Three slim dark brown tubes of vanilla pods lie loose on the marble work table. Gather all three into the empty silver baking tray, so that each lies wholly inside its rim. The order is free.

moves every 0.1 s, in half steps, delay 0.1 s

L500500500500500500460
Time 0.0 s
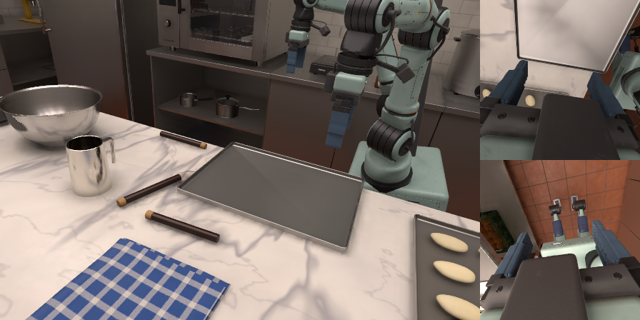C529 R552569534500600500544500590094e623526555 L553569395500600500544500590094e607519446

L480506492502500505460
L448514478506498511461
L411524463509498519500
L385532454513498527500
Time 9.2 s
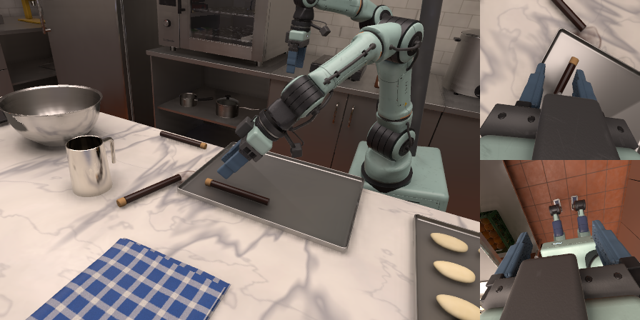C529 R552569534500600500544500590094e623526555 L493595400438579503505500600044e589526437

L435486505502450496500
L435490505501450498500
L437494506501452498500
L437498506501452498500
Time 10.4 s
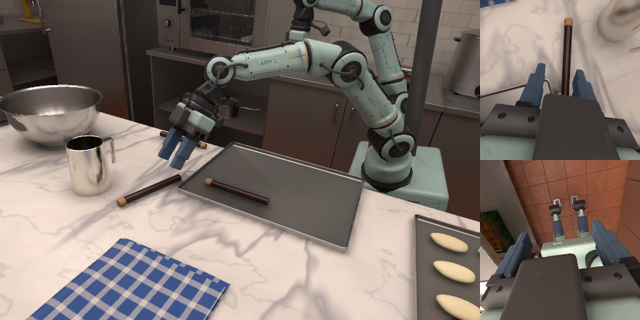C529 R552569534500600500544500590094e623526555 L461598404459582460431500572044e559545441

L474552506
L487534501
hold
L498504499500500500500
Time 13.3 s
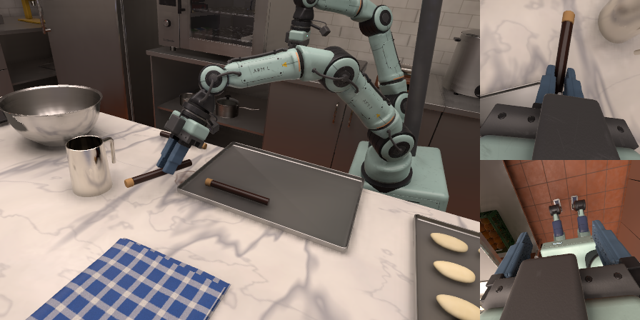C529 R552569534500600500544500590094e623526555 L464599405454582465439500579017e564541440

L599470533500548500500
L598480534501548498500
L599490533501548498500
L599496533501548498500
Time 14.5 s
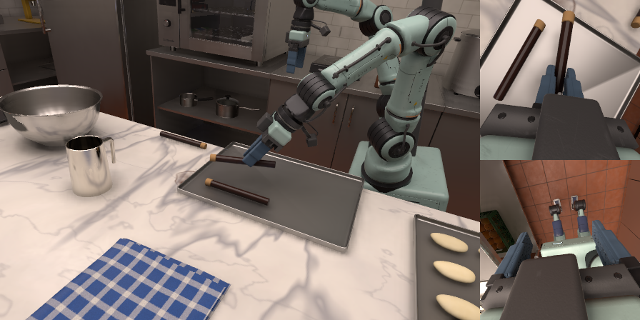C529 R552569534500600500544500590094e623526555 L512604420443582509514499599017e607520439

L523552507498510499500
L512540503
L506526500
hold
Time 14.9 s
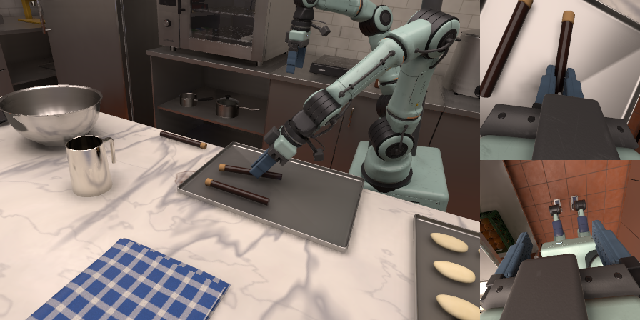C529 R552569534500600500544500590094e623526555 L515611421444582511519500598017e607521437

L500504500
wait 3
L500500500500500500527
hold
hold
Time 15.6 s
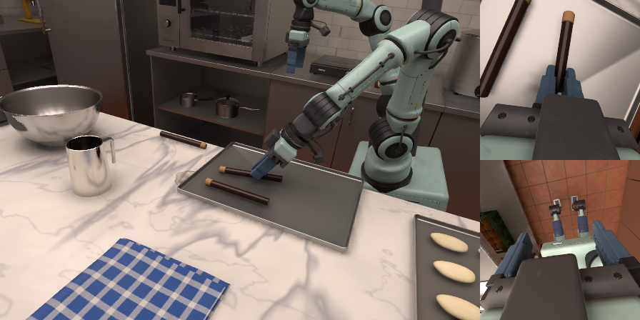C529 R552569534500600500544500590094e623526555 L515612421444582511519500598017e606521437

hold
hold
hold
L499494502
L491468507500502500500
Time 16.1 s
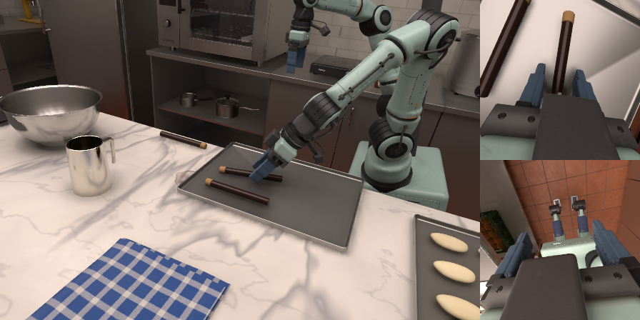C529 R552569534500600500544500590094e623526555 L515612421444582511519500598044e606521437

L480436518499504497500
L456418538499506493500
L436420560497510486500
L416438578497512481500
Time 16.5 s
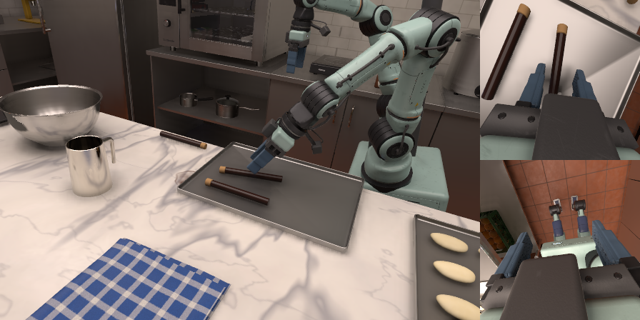C529 R553569534500600500544500590094e623526555 L511602425446583511521500598044e606520440

L406456586495514481500
L400472588495516481500
L400482590495516481500
L397492591493516480500
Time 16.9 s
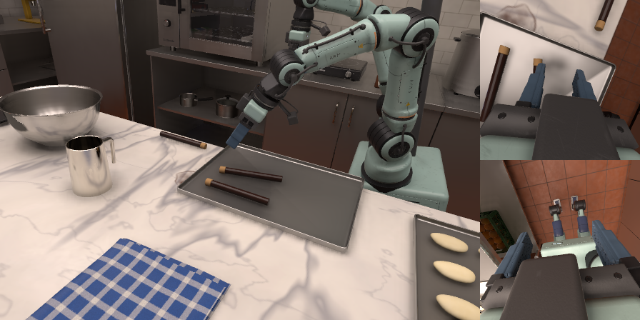C529 R552569534500600500544500590094e623526555 L496595438457589513529500596044e591524441

L397500591492516482500
L397510591492516482500
L400518590492514484500
L404532586494514484500
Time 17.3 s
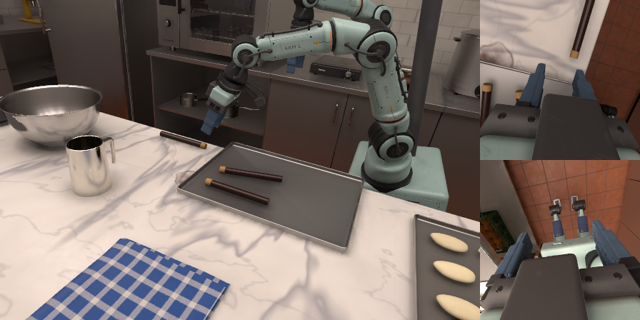C529 R552569534500600500544500590094e623526555 L479595453469594513538500593044e570535445

L411544578493512486500
L433556557
L456558538
L478542517500502500500
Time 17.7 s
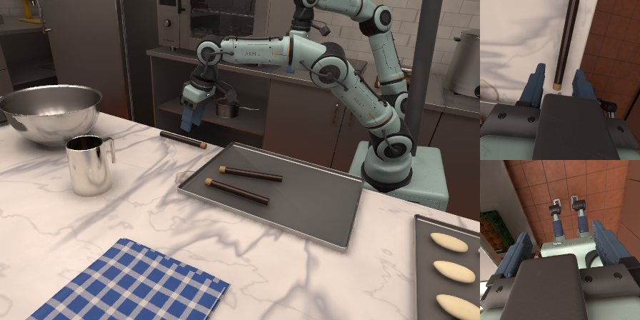C529 R552569534500600500544500590094e623526555 L466602465477597511543500590044e553550453

L491522507
hold
hold
hold
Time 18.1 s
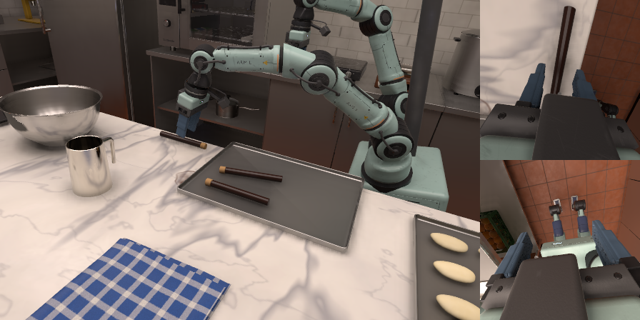C529 R552569534500600500544500590094e623526555 L464606467477597511544500590044e552551453

hold
L496518500
L492536503
L491546505
L494540504
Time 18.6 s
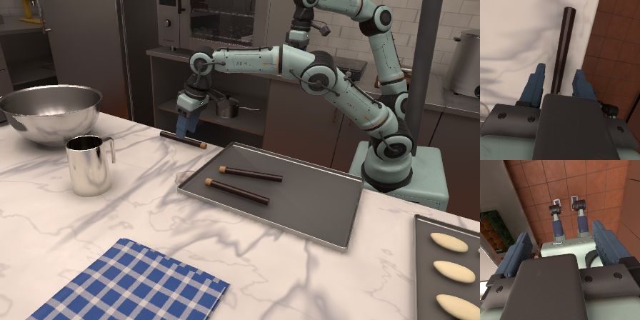C529 R552569534500600500544500590094e623526555 L463610467477597512544500590044e551553453

L497524501
L500512500
hold
hold
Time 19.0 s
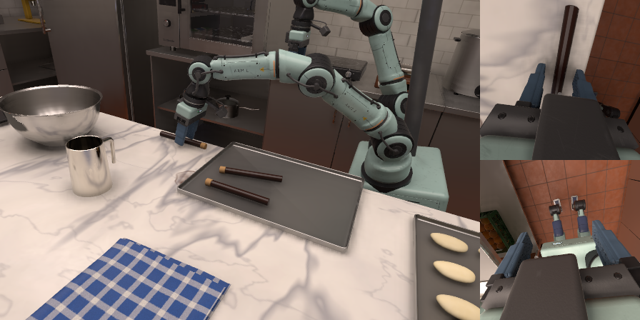C529 R552569534500600500544500590094e623526555 L463614468477597512544500590044e551553453

hold
L500500500500500500470
hold
hold
hold
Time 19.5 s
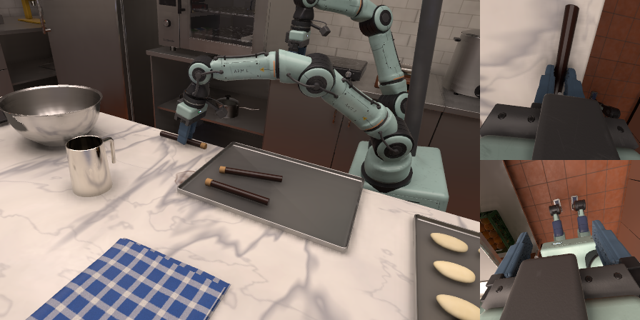C529 R552569534500600500544500590094e623526555 L463614468477597512544500590017e551553453

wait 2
L510468498500500500506
L524438490
L550414478
L577416465
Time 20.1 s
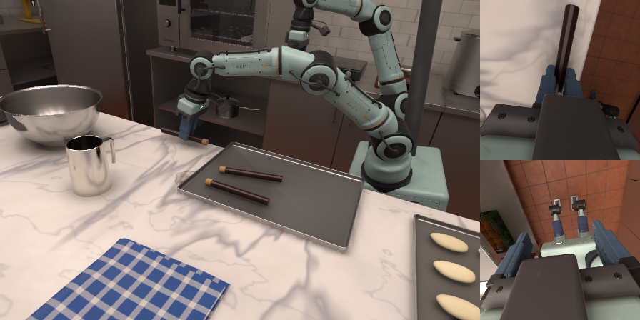C529 R552569534500600500544500590094e623526555 L466606466477597511544500590017e554549452

L603434456
L616452451
L624470448
L624482446
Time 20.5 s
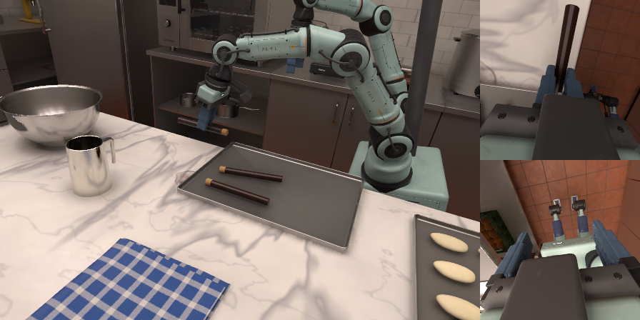C529 R552569534500600500544500590094e623526555 L483597459476596511544500590017e572533446

L627494445
L626504446
L626516446
L621530449
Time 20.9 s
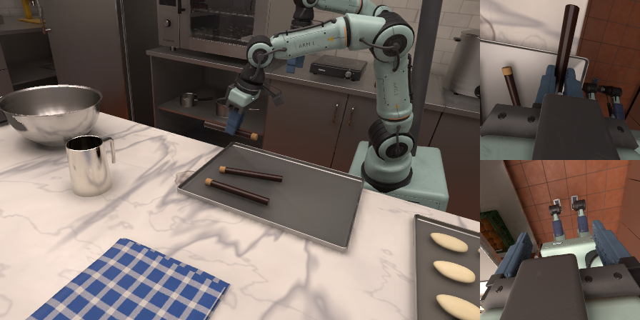C529 R552569534500600500544500590094e623526555 L504597450476596512544500590017e591524442

L611546453
L592558460
L565562473
L542558483
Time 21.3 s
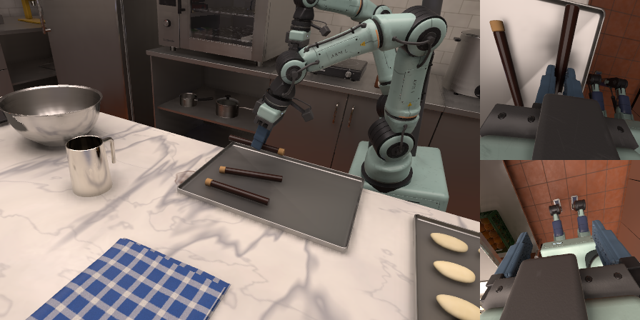C529 R552569534500600500544500590094e623526555 L520605443476596512544500590017e603521441

L523550492
L510538496
L505524498
hold
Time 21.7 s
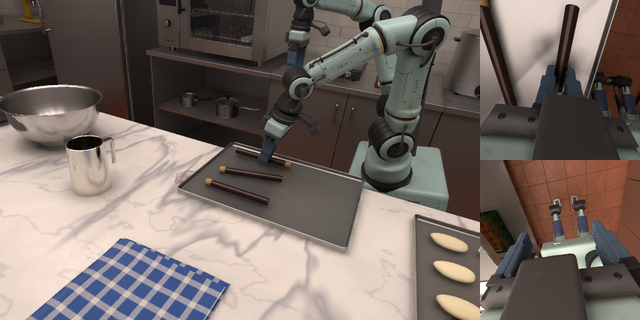C529 R552569534500600500544500590094e623526555 L523612442477597512544500590017e603521440

L500504500
hold
hold
hold
L500500500500500500527
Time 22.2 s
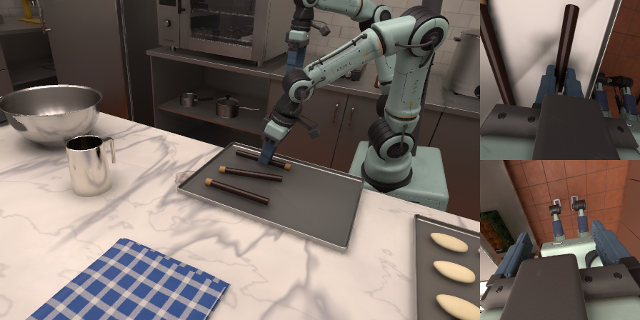C529 R552569534500600500544500590094e623526555 L523613442477597512544500590017e603521440

hold
hold
hold
L502494501
L507470503
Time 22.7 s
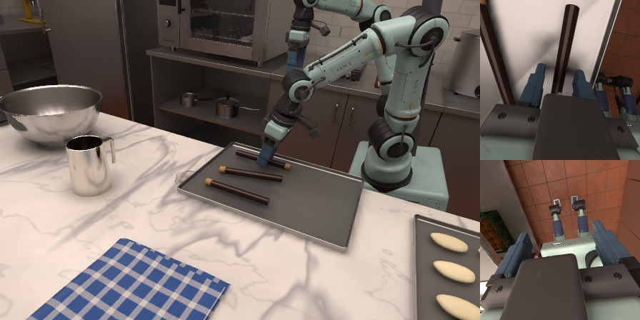C529 R552569534500600500544500590094e623526555 L523613442477597512544500590044e603521440

L517442505
L540418508e571488512
L564412514
L584416518
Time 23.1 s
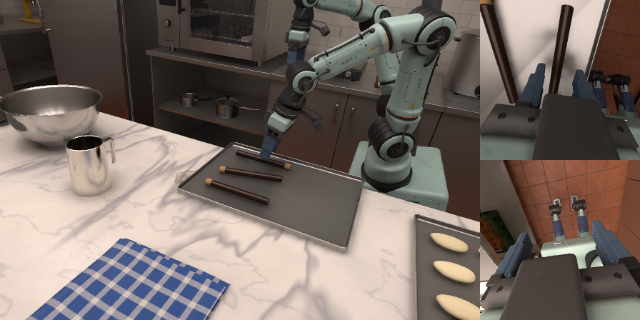C529 R552569534500600500544500590094e623526555 L527604442477597512544500590044e612519442

L597424521
L603430523
L603436523
L593442521
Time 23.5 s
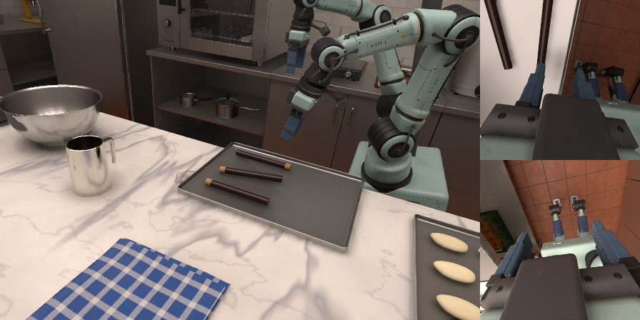C529 R552569534500600500544500590094e622526555 L542591446476596511544500590044e632519444

L579450518
L552466511
hold
hold
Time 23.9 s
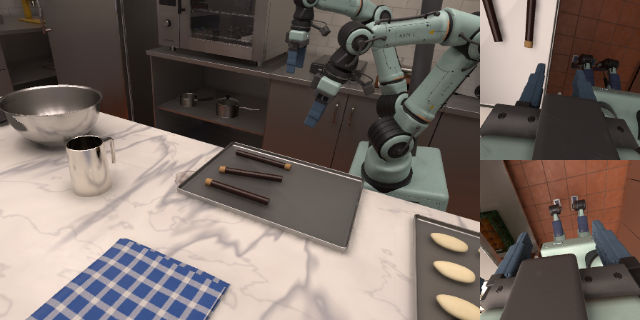C529 R552569534500600500544500590094e623526555 L554583448476596511544500590044e643522446

hold
hold
hold
hold
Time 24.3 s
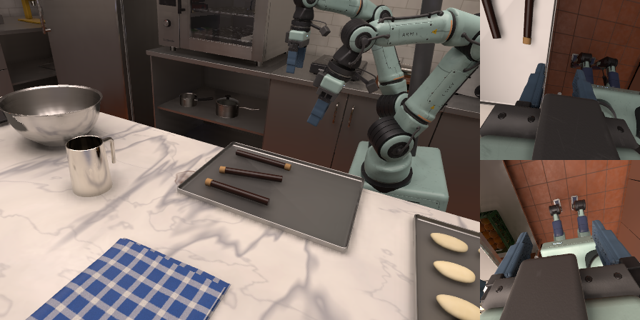C529 R552569534500600500544500590094e623526555 L555583449477597512544500590044e643522446

hold
hold
hold
hold
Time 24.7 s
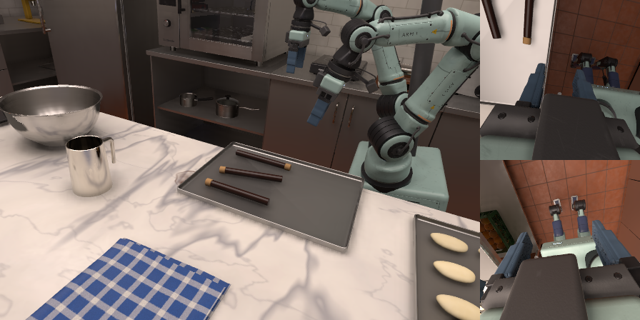C529 R552569534500600500544500590094e623526555 L555583448477597512544500590044e643522446

done
